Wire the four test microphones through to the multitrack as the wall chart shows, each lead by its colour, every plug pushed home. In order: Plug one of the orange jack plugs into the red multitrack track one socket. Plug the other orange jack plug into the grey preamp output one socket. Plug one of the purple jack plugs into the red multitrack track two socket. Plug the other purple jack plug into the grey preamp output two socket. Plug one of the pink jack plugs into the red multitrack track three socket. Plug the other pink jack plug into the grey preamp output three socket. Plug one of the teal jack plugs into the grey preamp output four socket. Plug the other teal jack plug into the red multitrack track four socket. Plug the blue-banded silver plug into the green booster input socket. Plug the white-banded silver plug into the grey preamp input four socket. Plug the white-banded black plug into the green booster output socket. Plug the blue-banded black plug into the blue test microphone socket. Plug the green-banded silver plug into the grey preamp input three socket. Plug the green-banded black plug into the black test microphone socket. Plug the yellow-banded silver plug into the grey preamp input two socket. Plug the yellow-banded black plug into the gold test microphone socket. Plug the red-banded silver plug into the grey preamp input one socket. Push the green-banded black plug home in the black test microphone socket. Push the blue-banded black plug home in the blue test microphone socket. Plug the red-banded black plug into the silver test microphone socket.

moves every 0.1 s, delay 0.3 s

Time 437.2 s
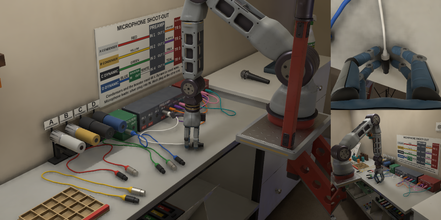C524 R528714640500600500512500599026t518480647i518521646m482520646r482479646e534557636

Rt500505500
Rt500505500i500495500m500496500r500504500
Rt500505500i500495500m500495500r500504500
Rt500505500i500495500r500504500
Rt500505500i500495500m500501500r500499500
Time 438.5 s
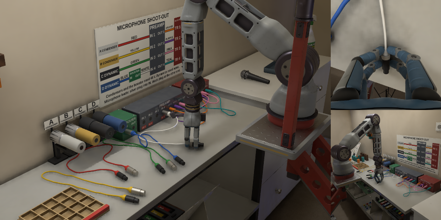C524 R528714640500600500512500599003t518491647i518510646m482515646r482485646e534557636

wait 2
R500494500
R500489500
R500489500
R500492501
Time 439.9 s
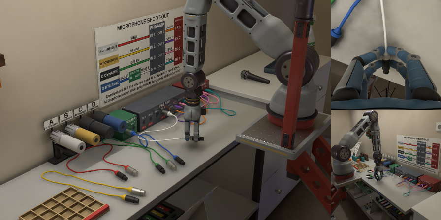C524 R528706640500600500512500599002t518492646i518509646m482514646r482486646e539550634

R492472502501486500500
R485472504501475501500
R478479505502464501500
R473488505503455502500
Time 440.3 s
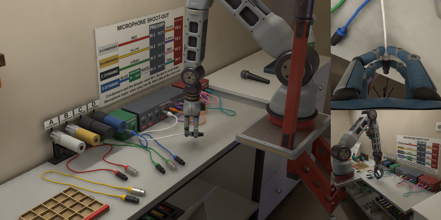C524 R527700640500600501506499600002t518492646i518509646m482514646r482486646e541546632

R470495506504450503500
R469499507505448503500
R470500507505448503500
R470501507505449503500
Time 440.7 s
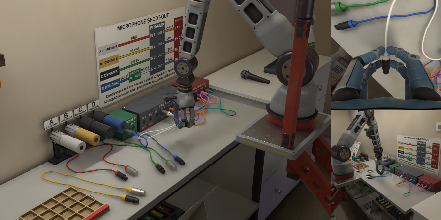C524 R517693642496600503453495588002t518492646i518509646m482514646r482486646e545540628

R471501507505450502500
R474500506504455502500
R478499505503461502500
R480500505501465501500
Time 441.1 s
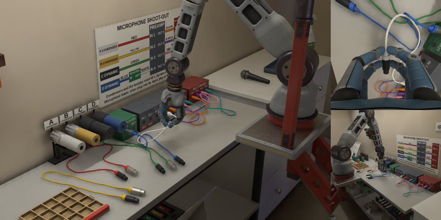C524 R504693645489599505406488533002t518492646i518509646m482514646r482486646e543542627

R482501505499469502500
R484500505497472503500
R485499505496474503500
R484500505495474503500
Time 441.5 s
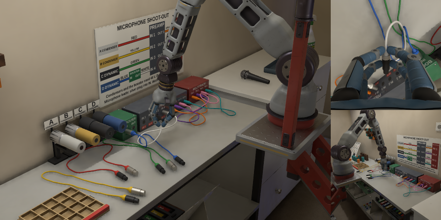C524 R495693647485599501403486478002t519492646i518509646m482514646r482486646e541545628

R483504505496471503500
R481508506497469503500
R484514505498476502500
R488518505499486501500
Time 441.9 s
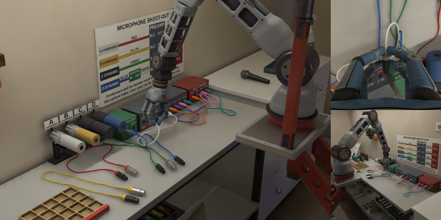C524 R487693649483598488422479441002t519492646i518509646m482514646r482486646e539550634

R493520504500494500500
R495520504500498500500
R497516502
R497512502
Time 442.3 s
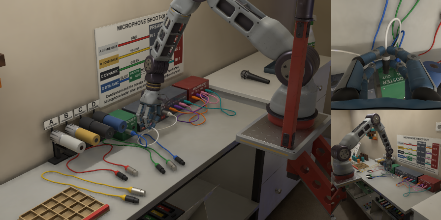C524 R482699651485597482439477424002t519492646i518509646m482514646r482486646e535557637

hold
hold
hold
hold
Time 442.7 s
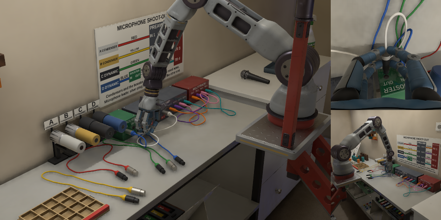C524 R481705652485597482440477424002t519492646i518509646m482514646r482486646e532563639

R498501501500499500500
R496502503
R494502506500499500500
R493501507
R492500507
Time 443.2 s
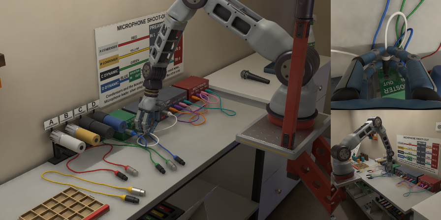C524 R481705652485597482440477424002t519492646i518509646m482514646r482486646e532563640

R491500506
R493500506
R495500504
R497500503501500501500
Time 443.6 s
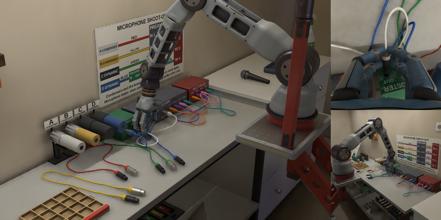C524 R478706654486597482441477423002t519492646i518509646m482514646r482486646e531565641

hold
hold
R497500503500500500500
R495500504
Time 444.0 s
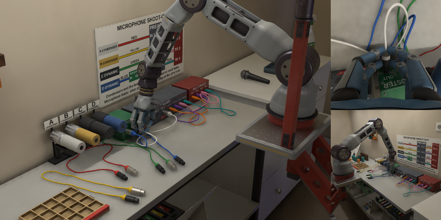C524 R476706656485597482441477423002t519492646i518509646m482514646r482486646e530566641

R492500506
R490499508
R489499509
R491499508
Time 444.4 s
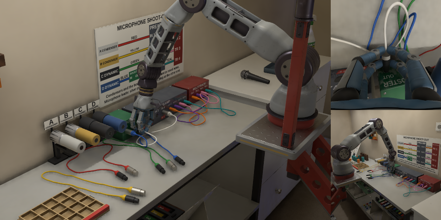C524 R475706656485597482441477423002t519492646i518509646m482514646r482486646e530567641

R491500507
hold
hold
R494500505
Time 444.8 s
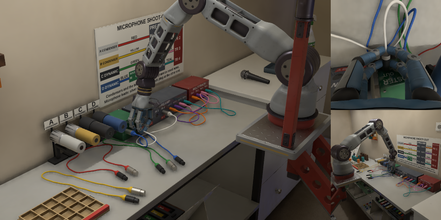C524 R474706657486597481441477423002t519492646i518509646m482514646r482486646e530568642

R496500503
R498500501
R500500500
R500500500
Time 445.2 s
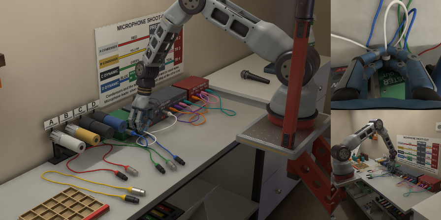C524 R474706657486597481441477423002t519492646i518509646m482514646r482486646e530568642

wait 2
Rt500518490i500473485m500472486r500527486
Rt500506496i500488494m500485494r500514494
Rt500491500i500507500m500502500r500497500
Rt500486501i500514501m500508501r500492501
Rt500485501i500515501m500510501r500491501
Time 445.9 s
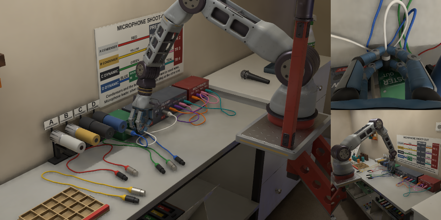C524 R474706657485597482441477423002t519492646i518509646m482514646r482486646e530568641

R501501500t500492501i500510501
Rt500498500i500503500m500503500r500497500
hold
R500497500m500499500r500501500
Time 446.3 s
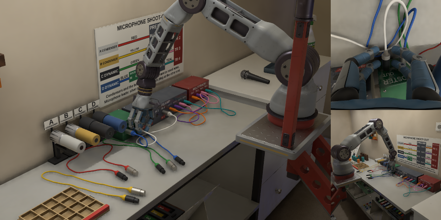C524 R474706657485597482441477423029t519477647i518522647m482522647r482478647e530568641

R500492499
R501486498
R503480498
R504477496500504500500
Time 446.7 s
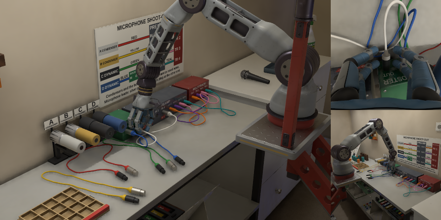C524 R474705657485597482441477423031t519477647i518523647m482523647r482477647e530567641

R506477493500510499500
R509482489501520499500
R513490485501532498500
R514496482502537498500
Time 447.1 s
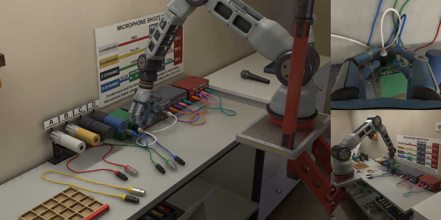C524 R476697656484597483438477425031t519477647i518523647m482523647r482477647e533561639

R513499484502535498500
R511499485502532498500
R510500486502531497500
R511500485501532497500
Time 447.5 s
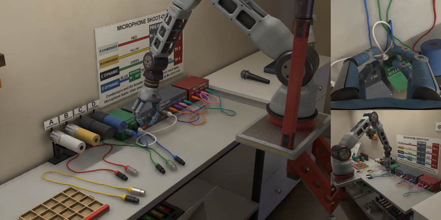C524 R481693650481598493411480459031t519477647i518523647m482523647r482477647e536552633

R512500485500534498500
R512500485498536499500
R512500484497537499500
R513501484497538498500
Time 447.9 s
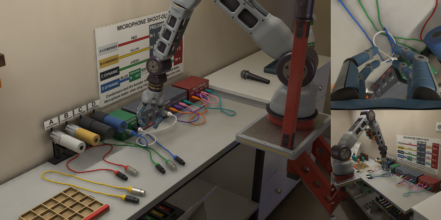C524 R485693644484599503401484502031t519477647i518523647m482523647r482477647e537548626

R513500483497540498500
R514500483497542498500
R514500482497543497500
R515500480497546497500
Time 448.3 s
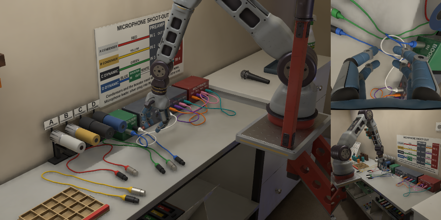C524 R491693638488599507416486553031t519477647i518523647m482523647r482477647e537546621

R517500479498551498500
R519500478498554498500
R519500477497555499500
R518500477496555500500
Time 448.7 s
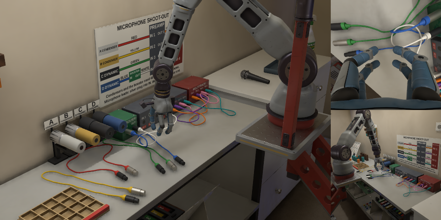C524 R497693630496600508464492593031t519477647i518523647m482523647r482477647e536545616

R519500477496554501500
R517502480497549502500
R514504484499541502500
R510508488499530501500
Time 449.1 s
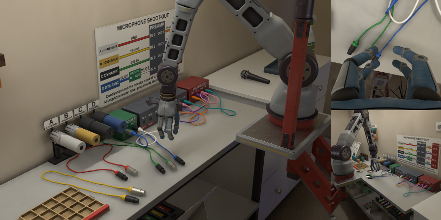C524 R505693620501600503541496591031t519477647i518523647m482523647r482477647e537543611

R506510492499517500500
R503510497500508500500
R501508499
R500505500
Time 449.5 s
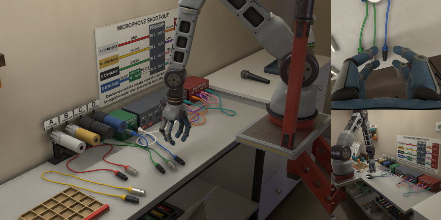C524 R511695614500600501582500558031t519477647i518523647m482523647r482477647e537542608

hold
hold
hold
R501507499t500501500i500499500m500498500r500502500
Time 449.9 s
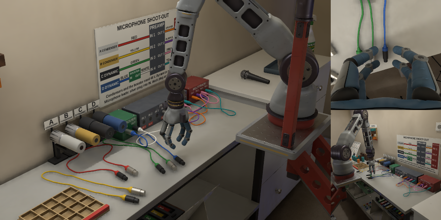C524 R511698613500600501584499554031t519477647i518523647m482523647r482477647e535544608

R501515498499499500500t500507498i500491497m500490497r500509497
R501524497t500502500i500499500m500498500r500502500
R501528497t500504499i500495499m500494499r500506499
R501527497t500498501i500502501m500504501r500497501
R501522499
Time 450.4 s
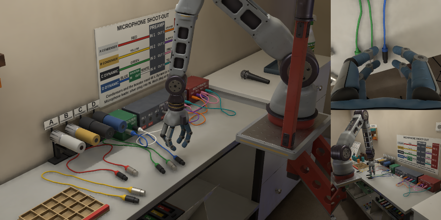C524 R511701613500600500584500555027t519479646i518521646m482520646r482480646e533547609

R500515500
R500508500
R500503500
hold
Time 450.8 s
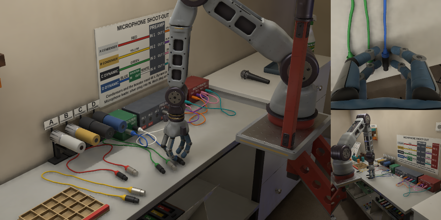C524 R512712612500600500583500555024t519480647i518519646m482519646r482481646e526556609

hold
Rr500499501
Rr500498501
hold
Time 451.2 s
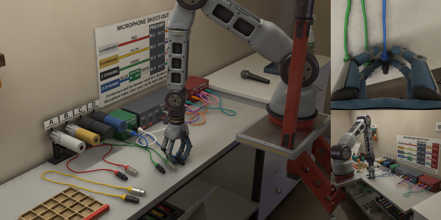C524 R512714612500600500584500555026t519479647i518520646m482521646r482480646e524558610

Rt500504500i500498501m500497500r500504500
Rt500505500i500496501m500495501r500506500
Rt500506500m500495500
Rt500505500i500494500m500495500r500506500
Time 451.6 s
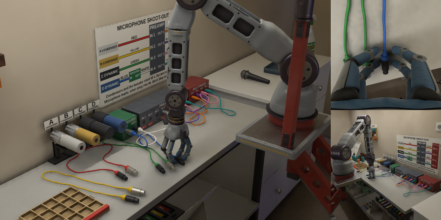C524 R512714612500600500584500555026t519479647i518520646m482521646r482479647e524558610

Rt500505500i500494500m500494500r500506500
Rt500505500i500494500m500499500r500501500
Rt500505500i500494500r500501499
Rt500505500i500494500
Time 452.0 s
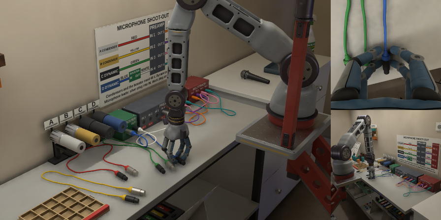C524 R512714612500600500584500555013t519486647i518515647m482517647r482484647e524558610

Rt500501500i500498499m500497499r500503499
Rt500509495i500486493m500484494r500516494
Rt500518490i500474486m500472487r500528487
Rt500523487i500467480m500465481r500535481
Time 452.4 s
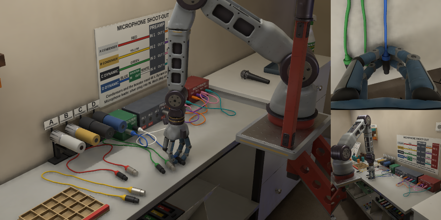C524 R512714612500600500584500555004t519491647i518511648m482517647r482484647e524558610

hold
hold
R500493500
R500485500
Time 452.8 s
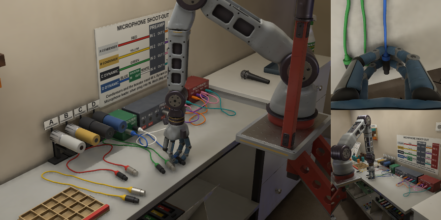C524 R512714612500600500583500555002t519492646i518509647m482515647r482486647e524558610

R500475500
R499468500500498500500
R498462500500492500500
R494461501500484500500
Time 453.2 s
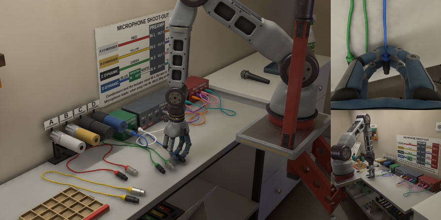C524 R512709612500600500583500555002t519492646i518509647m482515647r482486647e528553609

R489464502500471500500
R485470503500459500500
R481481504500450500500
R480491505500446499500
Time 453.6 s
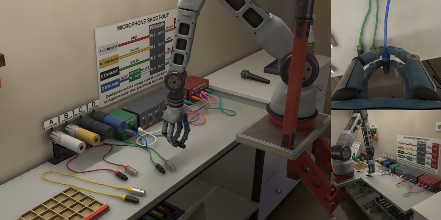C524 R510695612500600500573500568002t519492646i518509647m482515647r482486647e536543608

R479497505500443499500
R479499504500442500500
R479500504499443500500
R479500504499443500500
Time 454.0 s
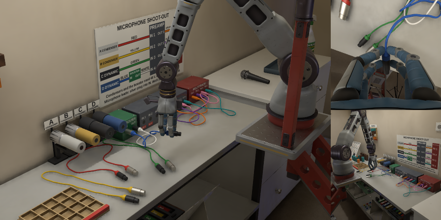C524 R502687614500600500510500600002t519492646i518509646m482515647r482486647e540539607

R479500505500442501500
R479500504500442501500
R479501504500443500500
R479500504500443500500
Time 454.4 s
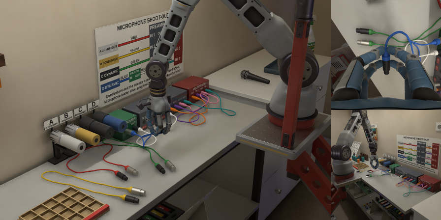C524 R494687615500600500433500574002t519492646i518509646m482515647r482486647e538541608

R479500505500442500500
R479500505500443500500
R479501506500446500500
R480502506500452500500
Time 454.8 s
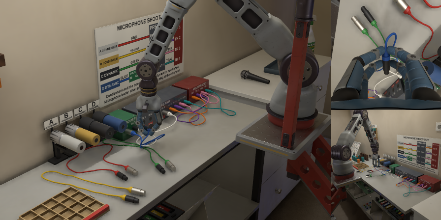C524 R484687617500600500401500490002t519492646i518509646m482515647r482486647e534545608

R483504506500463500500
R486505505500475500500
R492505504500487500500
R496504502500495500500
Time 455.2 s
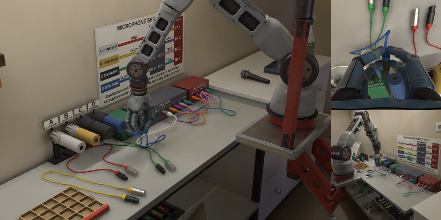C524 R475688620500600500429500430002t519492646i518509646m482515647r482486647e530550609

R498502501
hold
hold
hold
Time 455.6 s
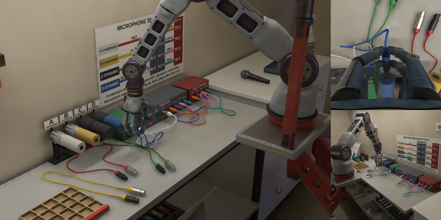C524 R473690621500600500438500421002t519492646i518509646m482515647r482486647e529552610

R499500501
R497500503
R494500505
R493500506500501501500
R492500506
R492500506
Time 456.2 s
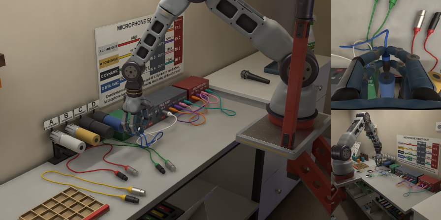C524 R472690622500600500438500422002t519492646i518509646m482515647r482486647e528552610

R494500505
R496500504
hold
hold
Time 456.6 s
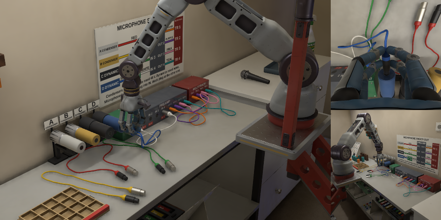C524 R469690624499600500437500422002t519492646i518509646m482515647r482486647e528554612

R499500501
hold
hold
R497500502
